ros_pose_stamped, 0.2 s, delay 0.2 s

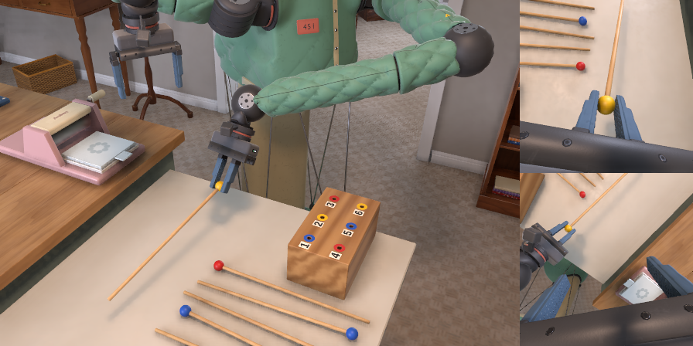R 402 -579 1193, 0 0 -100, 0 -100 0, 110. L 459 -461 935, 28 -53 -80, -88 -47 0, 22. Camera 1373 -795 1635, -74 36 -57, 44 90 -1
right_pose: {position: {x: 0.4019, y: -0.5789, z: 1.1932}, orientation: {x: -1.000, y: 0.000, z: 0.001, w: 0.001}}
right_gripper: {position: 0.1100}
left_pose: {position: {x: 0.4591, y: -0.4608, z: 0.9351}, orientation: {x: 0.813, y: -0.490, z: 0.271, w: 0.161}}
left_gripper: {position: 0.0224}

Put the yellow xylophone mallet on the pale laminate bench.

right_pose: {position: {x: 0.4019, y: -0.5789, z: 1.1931}, orientation: {x: -1.000, y: 0.000, z: 0.001, w: 0.001}}
left_pose: {position: {x: 0.4452, y: -0.4843, z: 0.8380}, orientation: {x: 0.761, y: -0.532, z: 0.306, w: 0.212}}
left_gripper: {position: 0.0000}
